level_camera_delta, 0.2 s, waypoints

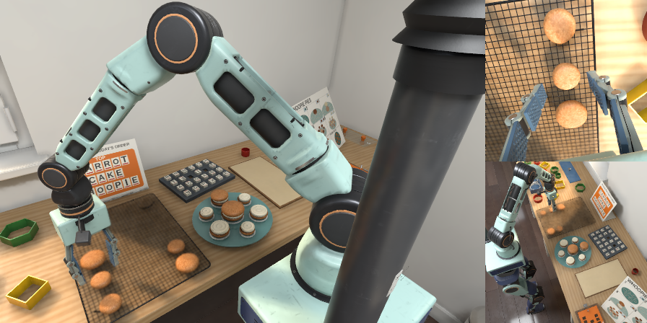R -337 580 469, -1 100 0, -70 0 -71, 67. Base. Camera 647, 2 50 86, 100 -3 0

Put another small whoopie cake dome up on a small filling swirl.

R501501499500499500499 B500500500
